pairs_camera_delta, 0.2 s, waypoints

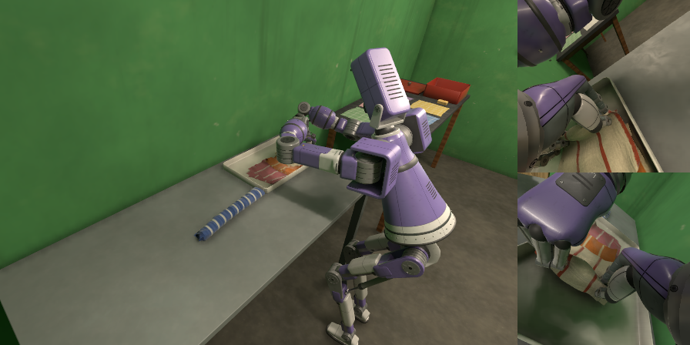R 170 -139 1693, -10 86 50, -65 32 -69, 2, tips 17 34 125, 20 53 126, 2 49 126, -13 47 122. L 260 -94 1632, -10 86 50, -65 32 -69, 0, tips 15 -33 124, 21 -47 125, 2 -47 125, -13 -47 122. Base. Camera 1702, 5 -83 -56

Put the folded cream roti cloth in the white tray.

R: position x=+1 y=+2 z=+5 rotation rx=+0.9 ry=+0.4 rz=-0.6 grip=-2 thumb thumb_x=+3 thumb_y=+34 thumb_z=-15 index index_x=-1 index_y=-21 index_z=-10 middle middle_x=+4 middle_y=-11 middle_z=-7 ring ring_x=+0 ring_y=+0 ring_z=+0 | L: position x=+2 y=+3 z=+5 rotation rx=+1.1 ry=+0.4 rz=-0.6 thumb thumb_x=+4 thumb_y=-31 thumb_z=-14 index index_x=-3 index_y=+18 index_z=-9 middle middle_x=+3 middle_y=+9 middle_z=-5 ring ring_x=+0 ring_y=-1 ring_z=+0 | base forward=+0 left=+0 turn_left=+0.0
